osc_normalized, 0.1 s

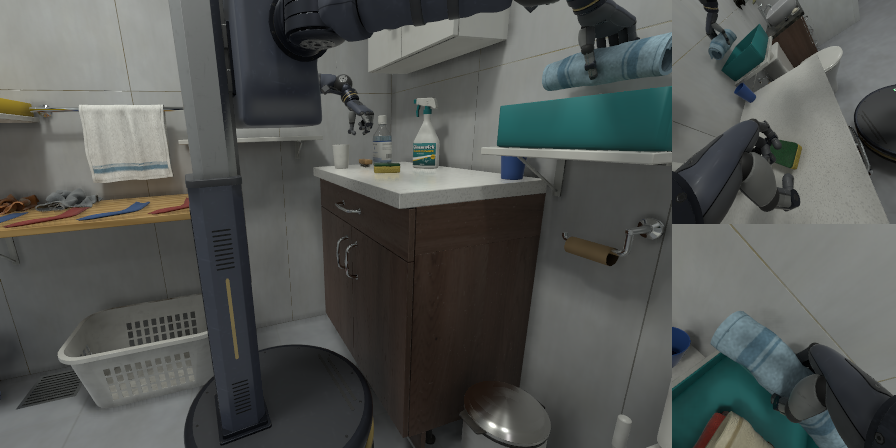R 680 -332 1116, 13 -8 -99, 99 5 13, 20, tips 16 29 124, 21 64 124, 4 64 124, -12 62 122, -28 65 109. L 439 324 993, 1 0 -100, -25 97 0, 24, tips 17 -20 106, 16 -75 108, 6 -43 74, -10 -40 66, -22 -39 59. Base. Camera -162 -812 1000, 38 89 -26, 91 -41 -3

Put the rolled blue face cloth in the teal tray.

[0.006, -0.087, -0.022, 0.000, 0.000, 0.000, 0.89, 0.000, 0.000, 0.000, 0.000, 0.000, 0.000, 0.000, 0.000, 0.000, 0.000, 0.000, 0.000, 0.000, 0.000, 0.000, 0.000, 0.000, 0.000, 0.000, 0.000, 0.000, 0.48, 0.000, 0.000, 0.000, 0.000, 0.000, 0.000, 0.000, 0.000, 0.000, 0.000, 0.000, 0.000, 0.000, 0.000, 0.000, 0.000, 0.000, 0.000]
